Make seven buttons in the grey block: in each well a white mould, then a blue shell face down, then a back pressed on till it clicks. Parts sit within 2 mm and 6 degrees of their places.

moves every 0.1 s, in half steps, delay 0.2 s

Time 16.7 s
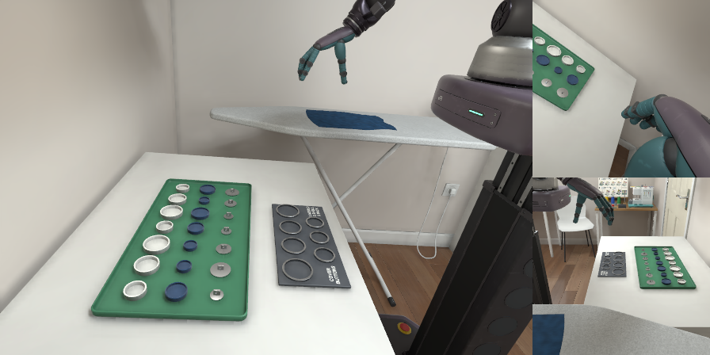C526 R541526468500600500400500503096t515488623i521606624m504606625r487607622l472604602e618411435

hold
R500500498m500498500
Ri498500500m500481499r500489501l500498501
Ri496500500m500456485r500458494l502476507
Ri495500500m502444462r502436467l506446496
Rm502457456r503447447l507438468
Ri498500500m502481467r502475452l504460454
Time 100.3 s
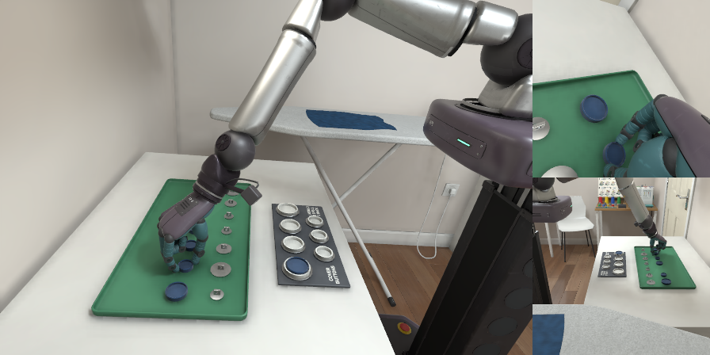C526 R468603361500600500420500440013t515526625i515564626m507544570r490541562l479539556e528481416

R500478502
R513464504m500500497r500501497l500501498
R531452507498500498500
R563450515m500500497l500501498
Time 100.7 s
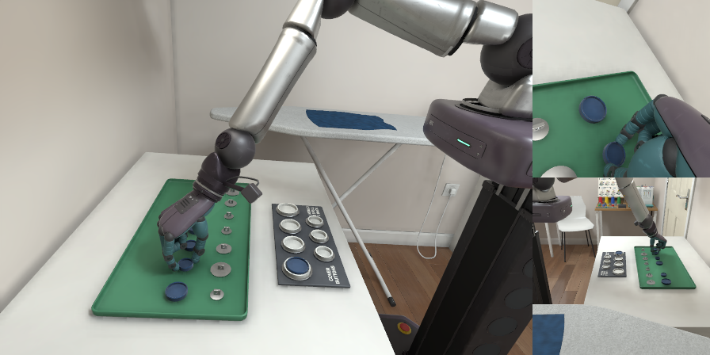C526 R468600362500600500420500440013t515526624i515565626m507544566r491541558l479540553e528478416

R594452522495500497500m500501498r499501499
R620458531493500495500
R634464533491500495500e563482610
R640468534491500493500t500509498m500500499r500501499l500501499e569492611
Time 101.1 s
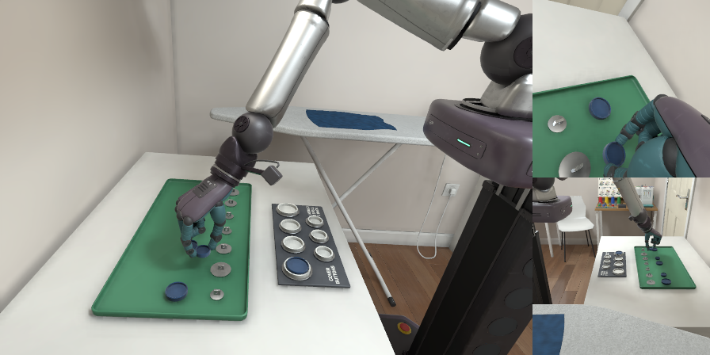C526 R478594364501600499420500440014t515526624i515565626m507545563r490542557l479541551e532472422

R642474531493500493500
R642478531493500493500
R642484531493500495500
R642488533493500495500
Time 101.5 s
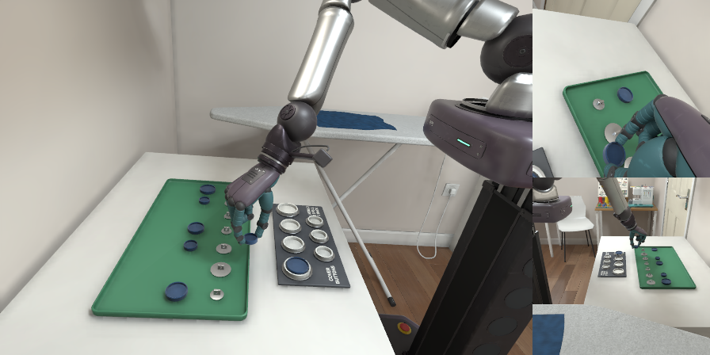C526 R504588369505600494420500441014t515526624i515565626m507545562r490543556l478542551e546470444

R640492532493500495500e588526590
R628498530493502493500
R611506524493500495500
R584512518
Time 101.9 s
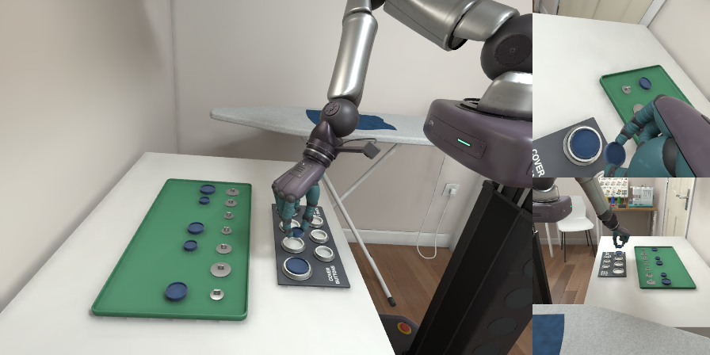C526 R524587374507599490419500441014t515526624i515565626m507545562r490543556l478542551e557472455

R556514510498500498500
R531512505
R514510502500500498500
R506504501
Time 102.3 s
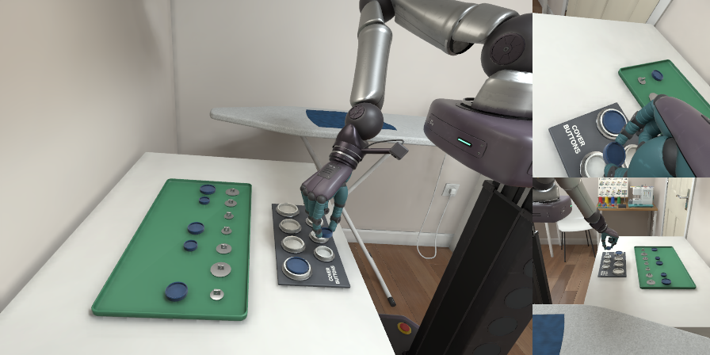C526 R537589377509599488419500441014t515526624i515565626m507545562r490543556l478542551e568478465

hold
hold
R502524500
R502546500
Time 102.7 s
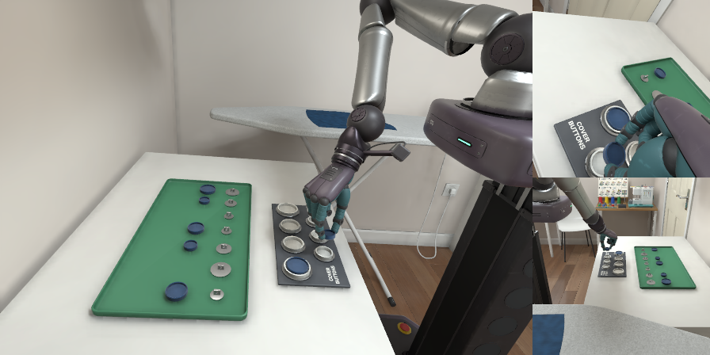C526 R538590377509599487419500441014t515526624i515565626m507545562r490543556l478542551e568480466

R502554500
R502546500
R502532500
R502520502
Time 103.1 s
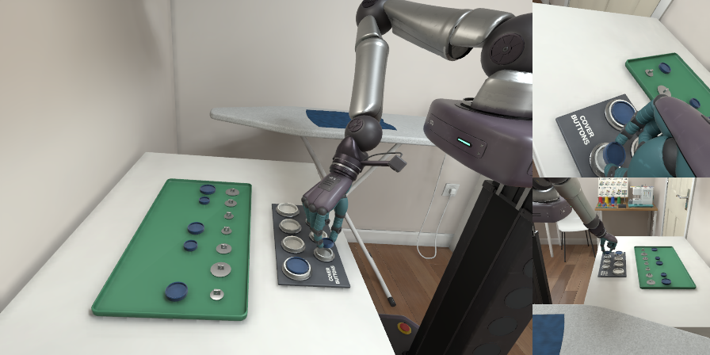C526 R538597377509599487419500441014t515526624i515565626m507545562r490543556l478542551e568488467

R500510502
hold
R500502500
hold
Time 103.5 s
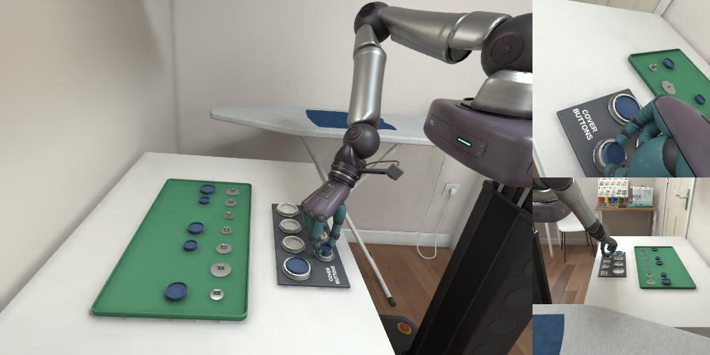C526 R538600377509599487419500441014t515526624i515565626m507545562r490543556l478542551e568490467

hold
R502500500503500504500t501507499i501493498e502506502
R502498500507500505500t500502500i500498500e500510498
R502492498t500499500i500501500
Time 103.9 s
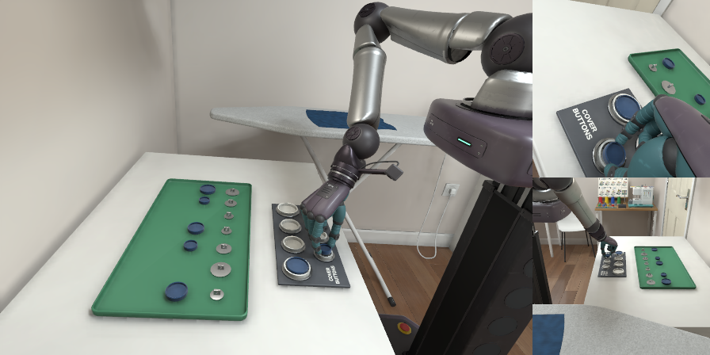C526 R538600377509599487419500441014t515526624i515565626m507545562r490543556l478542551e567491467

R502484498t500497500i500503500
R493476495t500495500i500505500
R480468489t500485499i500517499m500499505r500500503l500498504
R456466478502498502500t500490500i500514500m500499506r500499504l500499503
